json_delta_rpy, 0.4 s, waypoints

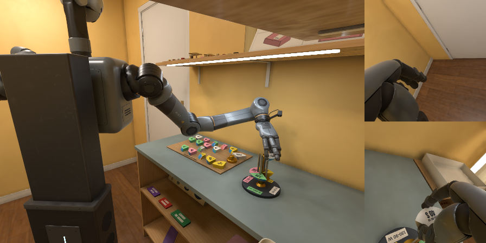R 159 -717 164, -9 -10 -99, -99 10 8, 61, tips 18 45 120, 28 92 125, 6 153 101, -17 93 121. L 416 443 407, 0 -1 -100, -100 -1 0, 96, tips 17 13 122, 29 -106 123, 6 -107 125, -18 -107 121. Base. Camera -580 -383 495, 97 6 -25, 6 -100 -1

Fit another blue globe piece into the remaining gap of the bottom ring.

{"right": {"position": {"x": 0.2, "y": 0.2, "z": -46.2}, "rotation": {"roll": 0.0, "pitch": 0.0, "yaw": -0.8}, "grip": 0.48, "thumb": {"thumb_x": 1.5, "thumb_y": 7.4, "thumb_z": -2.7}, "index": {"index_x": -0.9, "index_y": -8.5, "index_z": 0.3}, "ring": {"ring_x": 0.3, "ring_y": -0.2, "ring_z": 0.0}}, "left": {"position": {"x": 0.1, "y": 0.1, "z": 0.2}}}
